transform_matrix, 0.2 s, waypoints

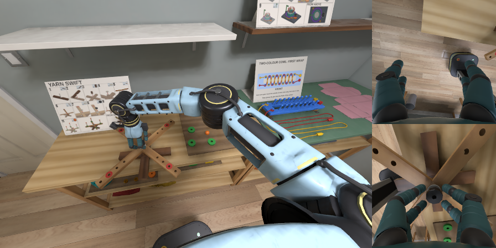R 514 60 113, 0 0 -100, 95 -32 -1, 29, tips 19 -23 131, 19 23 131, -19 23 131, -19 -23 131. L 430 517 282, 0 0 -100, 0 -100 0, 112, tips 19 66 131, 19 -66 131, -19 -66 131, -19 66 131. Base. Head -19 46. Camera 130 -24 592, 65 -23 -73, -33 -94 0
right matrix: 0.320 0.948 -0.004 0.514 0.948 -0.320 0.003 0.060 0.001 -0.005 -1.000 0.113; gripper: 0.029; thumb: 0.019 -0.023 0.131; index: 0.019 0.023 0.131; middle: -0.019 0.023 0.131; ring: -0.019 -0.023 0.131
left matrix: 1.000 0.000 -0.002 0.430 0.000 -1.000 -0.001 0.517 -0.002 0.001 -1.000 0.282; gripper: 0.112; thumb: 0.019 0.066 0.131; index: 0.019 -0.066 0.131; middle: -0.019 -0.066 0.131; ring: -0.019 0.066 0.131
base: 0.000 0.000 0.000
head: -0.338 0.811

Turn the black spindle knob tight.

right matrix: 0.319 0.948 -0.003 0.514 0.948 -0.319 0.004 0.061 0.003 -0.004 -1.000 0.111; ring: -0.019 -0.022 0.131
left matrix: 1.000 0.000 -0.002 0.431 0.000 -1.000 0.000 0.517 -0.002 0.000 -1.000 0.282
head: -0.339 0.811
